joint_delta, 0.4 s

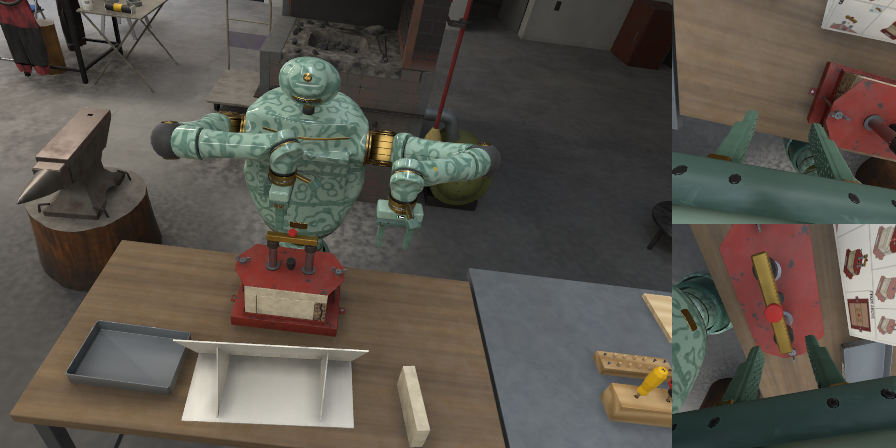R joints 121 18 -85 103 152 -119 38, 408 -27 347, 0 0 -100, 100 -2 0, 48. L joints 132 58 -104 115 150 -117 96, 428 270 323, 0 1 -100, 1 -100 -1, 58. Torso joints 283. Base. Camera 1342 89 1108, -78 2 -63, -6 99 10

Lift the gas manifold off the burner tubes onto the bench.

R477494510508478499502500 B500500500
